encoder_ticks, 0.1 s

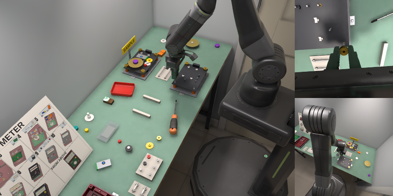R joints -24 38 111 -1 31 -166, 424 88 86, 0 0 -100, -18 98 0, 17. Torso joints 492. Base. Camera -84 888 947, 45 -51 -73, -79 -61 -5
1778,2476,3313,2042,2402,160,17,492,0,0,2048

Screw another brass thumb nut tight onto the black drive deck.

1779,2480,3314,2042,2397,160,0,492,0,0,2048
